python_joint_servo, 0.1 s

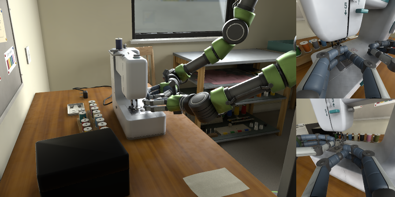R joints 25 11 45 81 -95 -32, 560 -194 106, 82 56 -10, 56 -83 0, 0, tips 0 0 142, 12 2 145, -12 2 145. L joints -25 11 49 105 -48 -28, 583 -117 108, 84 -51 -17, -52 -85 -6, 0, tips 0 4 144, 12 -3 146, -12 -3 145. Torso joints 724. Base. Camera 721 726 433, -16 -93 -34, -99 17 0
right.servo_j([0.436, 0.189, 0.779, 1.413, -1.656, -0.553])
right.gripper.move(0.000)
right.move_thumb(0.000, 0.000, 0.142)
right.move_index(0.012, 0.002, 0.145)
right.move_middle(-0.012, 0.002, 0.145)
left.servo_j([-0.439, 0.192, 0.855, 1.833, -0.833, -0.494])
left.gripper.move(0.000)
left.move_thumb(0.000, 0.004, 0.144)
left.move_index(0.012, -0.003, 0.146)
left.move_middle(-0.012, -0.003, 0.145)
torso.move(0.724)
base.move(0.000, 0.000, 0.000)

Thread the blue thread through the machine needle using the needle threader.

right.servo_j([0.435, 0.143, 0.904, 1.422, -1.668, -0.476])
right.gripper.move(0.001)
right.move_thumb(0.000, 0.018, 0.131)
right.move_index(0.012, -0.014, 0.136)
right.move_middle(-0.012, -0.013, 0.136)
left.servo_j([-0.439, 0.153, 0.965, 1.770, -0.817, -0.401])
left.move_thumb(0.000, 0.000, 0.141)
left.move_index(0.012, 0.001, 0.144)
left.move_middle(-0.012, 0.000, 0.144)
torso.move(0.708)
base.move(0.000, 0.000, -0.001)
